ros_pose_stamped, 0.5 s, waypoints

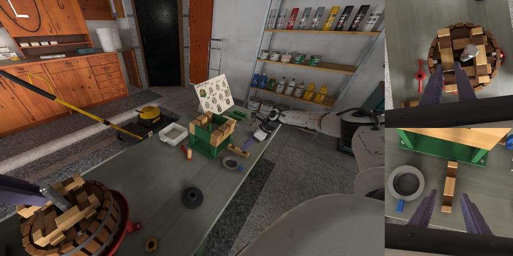R 474 -629 76, 37 13 -92, 33 -94 0, 50. L 509 168 295, 9 -34 -93, -96 -26 0, 23. Base. Head -34 37. Camera 143 -49 647, 67 -44 -60, -55 -83 0
right_pose: {position: {x: 0.4735, y: -0.6288, z: 0.0762}, orientation: {x: -0.967, y: -0.163, z: -0.194, w: 0.033}}
right_gripper: {position: 0.0502}
left_pose: {position: {x: 0.5092, y: 0.1679, z: 0.2953}, orientation: {x: 0.782, y: -0.597, z: 0.144, w: 0.110}}
left_gripper: {position: 0.0232}
base: {forward: 0.0000, left: 0.0000, turn_left: 0.000}
head: {pan: -0.585, tilt: 0.640}

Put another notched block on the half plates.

right_pose: {position: {x: 0.4749, y: -0.6284, z: 0.0707}, orientation: {x: -0.967, y: -0.163, z: -0.195, w: 0.033}}
left_pose: {position: {x: 0.5075, y: 0.1648, z: 0.2851}, orientation: {x: 0.777, y: -0.603, z: 0.144, w: 0.112}}
left_gripper: {position: 0.0003}
base: {forward: 0.0000, left: 0.0001, turn_left: 0.000}
